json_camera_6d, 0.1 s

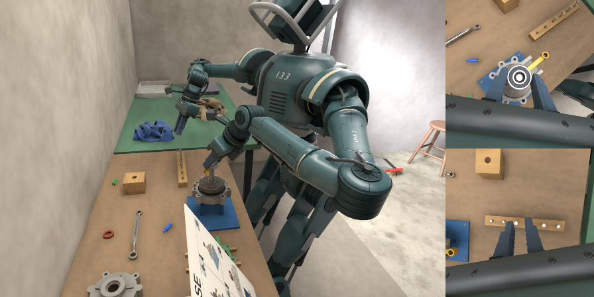R -170 -68 1088, -38 89 24, -43 -41 80, 18. L -30 39 845, -47 55 69, 64 -33 69, 39. Base. Camera 598, 2 -90 -44
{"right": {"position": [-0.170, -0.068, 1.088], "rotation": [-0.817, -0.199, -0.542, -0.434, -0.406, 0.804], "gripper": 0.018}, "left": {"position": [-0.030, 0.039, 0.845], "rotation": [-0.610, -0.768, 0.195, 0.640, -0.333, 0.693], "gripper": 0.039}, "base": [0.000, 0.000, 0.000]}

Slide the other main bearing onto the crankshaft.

{"right": {"position": [-0.171, -0.068, 1.088], "rotation": [-0.817, -0.199, -0.542, -0.434, -0.406, 0.804], "gripper": 0.018}, "left": {"position": [-0.029, 0.064, 0.857], "rotation": [-0.618, -0.759, 0.206, 0.639, -0.333, 0.694], "gripper": 0.029}, "base": [0.000, 0.000, 0.000]}
